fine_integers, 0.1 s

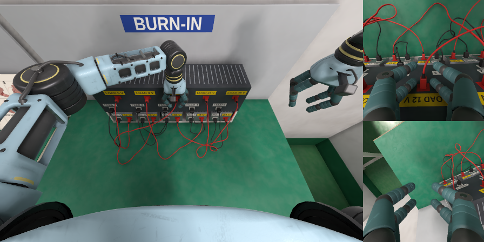R 391 -351 383, 0 0 -100, 42 91 0, 29, tips 19 -23 131, 19 23 131, -19 22 131, -19 -23 131. L 527 23 223, 3 -1 -100, 5 100 -1, 27, tips 18 25 131, 19 -19 131, -19 -20 131, -19 21 131. Base. Head 0 57. Camera 125 -2 685, 55 0 -84, 0 -100 0
39095,-35147,38309,6759,30645,49,2919,1878,-2275,13094,1857,2264,13122,-1857,2228,13098,-1857,-2264,13121,52663,2261,22280,791,31099,-137,2717,1849,2470,13126,1857,-1868,13067,-1857,-2047,13090,-1857,2094,13094,0,0,0,-8,9883

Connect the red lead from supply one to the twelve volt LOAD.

39078,-35137,38326,6760,30639,37,2927,1878,-2298,13106,1857,2275,13117,-1857,2238,13093,-1857,-2271,13115,52239,2208,22870,803,31094,-132,2951,1849,2366,13137,1857,-2238,13061,-1857,-2288,13092,-1857,2320,13090,-17,3,1,-9,9880
